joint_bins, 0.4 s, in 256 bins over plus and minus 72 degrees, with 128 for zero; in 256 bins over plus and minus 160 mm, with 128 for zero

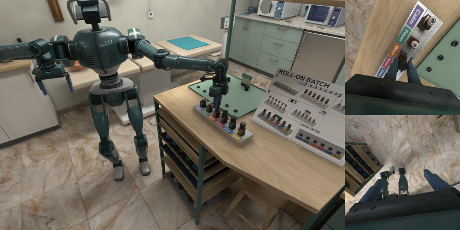R joints 112 54 -92 120 -70 97 -112, 366 -199 232, 0 0 -100, 0 -100 0, 110. L joints 90 14 90 44 91 90 160, 524 566 108, 0 0 -100, -62 79 0, 24. Torso joints 444. Base. Camera 1310 172 685, -79 16 -60, 22 97 -4

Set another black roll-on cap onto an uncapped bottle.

128 128 128 128 128 128 128 255 127 128 128 127 128 127 125 0 128 128 128 128
